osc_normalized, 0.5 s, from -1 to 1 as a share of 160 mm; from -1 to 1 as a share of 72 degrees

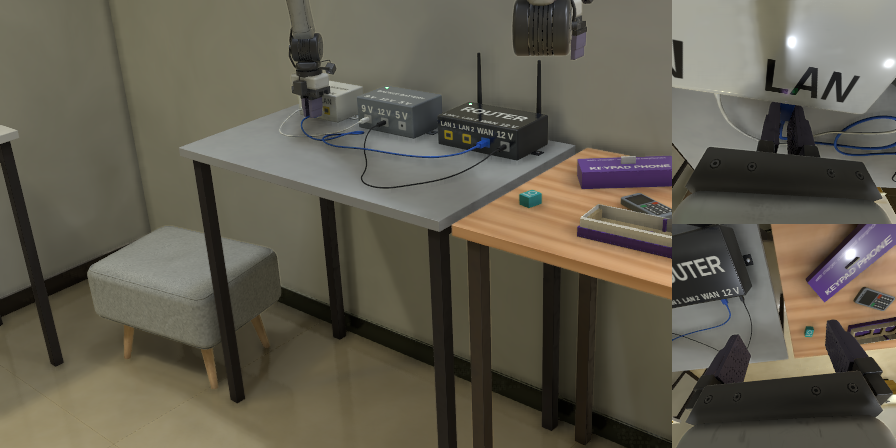R 274 -115 268, 0 0 -100, 0 -100 0, 94. L 236 590 40, -2 -1 -100, -2 -100 1, 13. Base. Camera -1382 -1096 741, 64 65 -40, 68 -73 -8

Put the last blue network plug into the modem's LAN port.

[0.000, 0.000, 0.000, 0.000, 0.000, 0.000, -1.00, 0.069, -0.002, 0.007, 0.005, -0.001, 0.005, 1.00, 0.000, 0.000, 0.000]
